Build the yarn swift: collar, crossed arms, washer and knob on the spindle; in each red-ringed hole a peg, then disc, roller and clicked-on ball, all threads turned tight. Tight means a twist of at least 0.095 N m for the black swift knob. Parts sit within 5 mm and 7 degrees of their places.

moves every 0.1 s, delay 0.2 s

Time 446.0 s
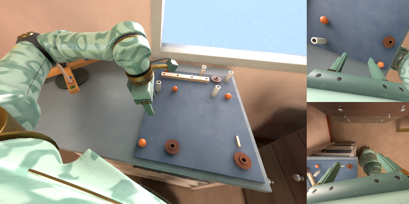C552 R611545249500600500504500400110e621514182 L498586312520598502490504401065e416544333 E530552

L527517454499514502500
L526516457499514501500
L520513465499511500500
L514509475499508500500
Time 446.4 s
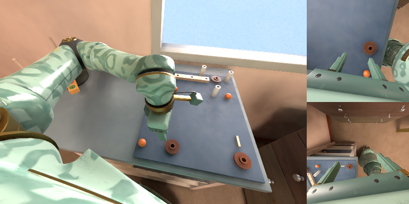C552 R611545249500600500504500400110e621514182 L509593293517598497470502405065e438549337 E530552

L507504487
L502501495
L500500500
L500500500
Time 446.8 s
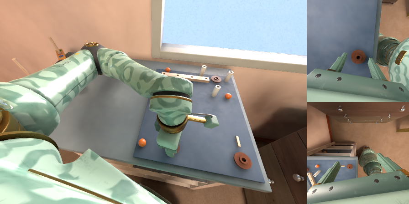C552 R611545249500600500504500400110e621514182 L514596284517598494461501408065e452552336 E530552

hold
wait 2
L498506499
L498512499
L498515499
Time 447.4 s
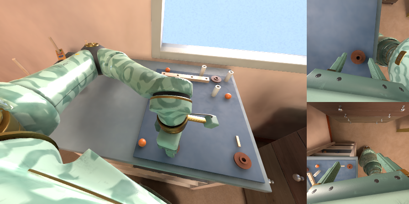C552 R611545249500600500504500400110e621514182 L515596284517598494461501408065e452552336 E530552

L499515499
L499510500
hold
L500500500
